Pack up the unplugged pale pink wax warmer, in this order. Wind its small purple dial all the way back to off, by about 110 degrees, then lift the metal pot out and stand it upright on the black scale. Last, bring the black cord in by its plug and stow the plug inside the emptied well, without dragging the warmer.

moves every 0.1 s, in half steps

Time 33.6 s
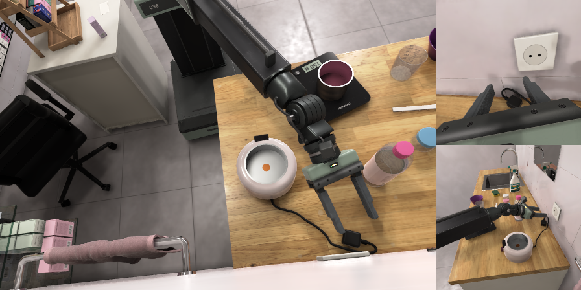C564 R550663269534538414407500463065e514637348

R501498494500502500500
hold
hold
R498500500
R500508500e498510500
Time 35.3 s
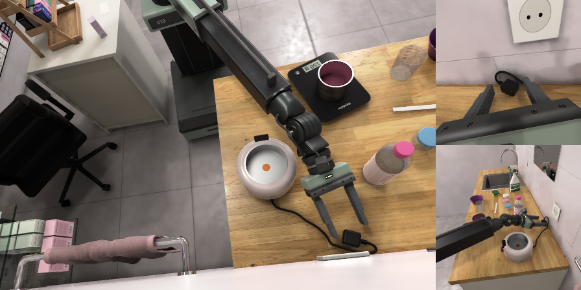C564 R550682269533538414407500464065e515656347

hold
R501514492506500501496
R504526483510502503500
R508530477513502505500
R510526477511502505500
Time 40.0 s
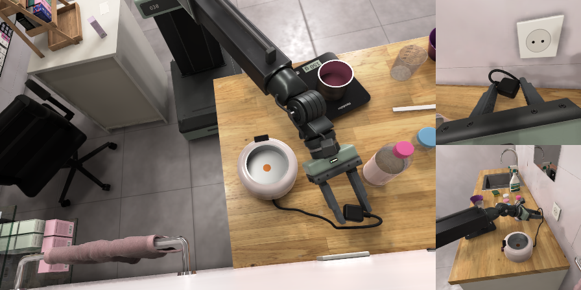C564 R551668275534545417407500462052e515638351

R495496513498490498500
R491492529498480496500
R486486544495468494500
R485484554493458495500
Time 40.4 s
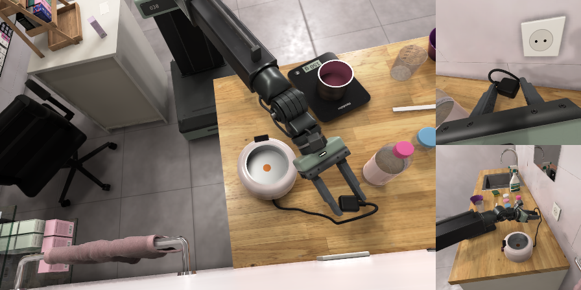C564 R549667281548543424415501447052e506638353

R482480562493450495500
R478480564493448493500
R472482563495446492500
R467484557497444492500
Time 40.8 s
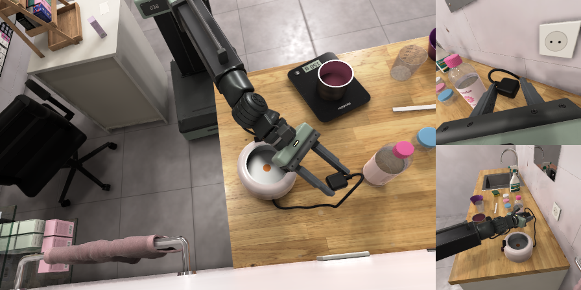C564 R544663294574538445440502420052e486638355

R463486558499442492500
R461488556499442494500
R455494551502444496500
R444498546502444498500
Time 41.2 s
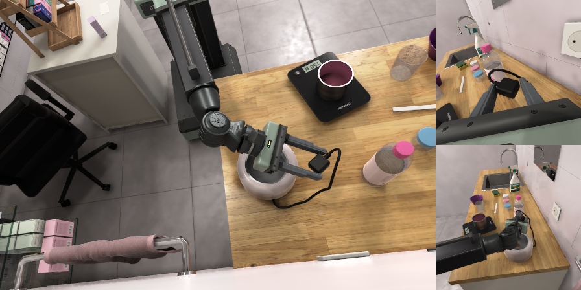C564 R535661305591535478475504403052e468638345

R438502540502442500500
R435504538502444502500
R425510531505444506500
R418516526503444508500
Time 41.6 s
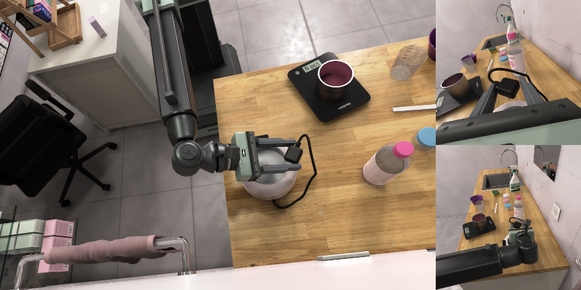C564 R521662312592536515514505401052e455638329

R418526520501448512500
R423538515498454518500
R449552509494470525500
R474562500491486529500
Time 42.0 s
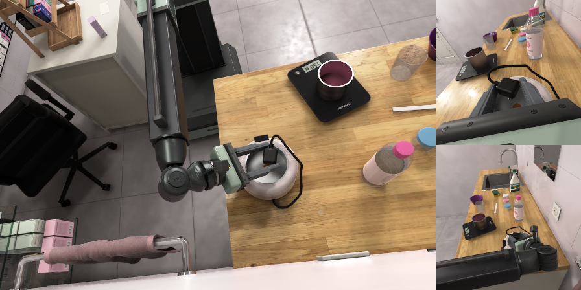C564 R508670315580548537539505408052e449638315

R490554499491496527500
R494542499492500519500
R498522498495500511500
R500508500
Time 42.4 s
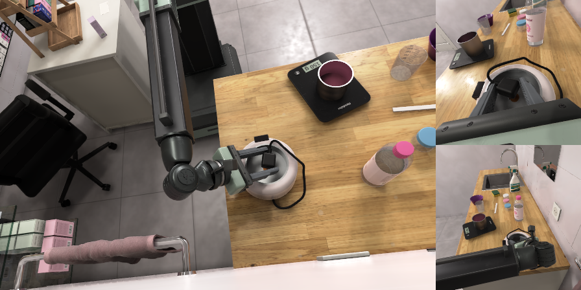C564 R508676315574558535539505408052e453638316

hold
hold
R500504500500502502511
hold
R500502500498500500500
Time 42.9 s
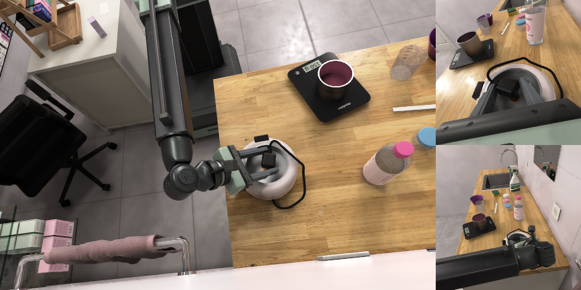C564 R508677315574558535538506408052e453638316

hold
R500502500
hold
hold
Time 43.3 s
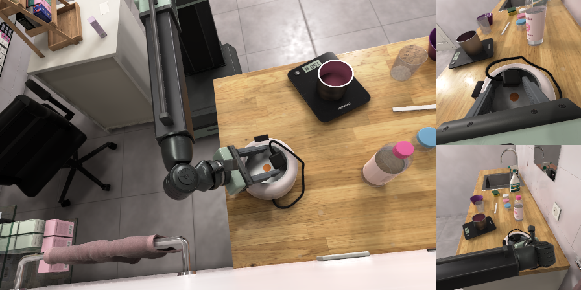C564 R507677315574558534539505408063e453638316

hold
R496482496505500491500
R487460495508500481506
R472440497511504473500
R458432502509508469516
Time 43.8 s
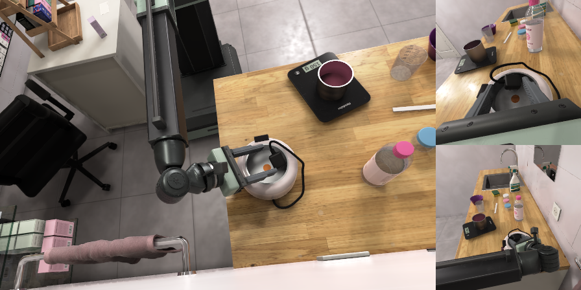C564 R505670314580548536538506408063e447638314

R449436509505510469500
R447448513501512474506
R455460512500512482500
R465470509501510486500
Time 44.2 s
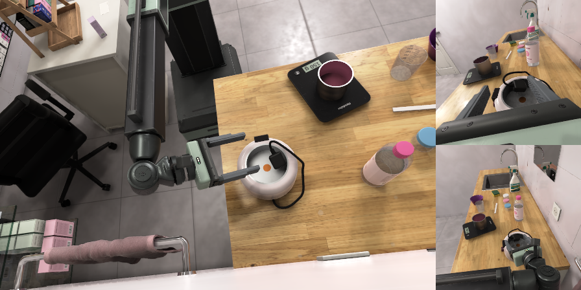C564 R495660316590533530531501405085e432638320

R480482506
hold
hold
hold
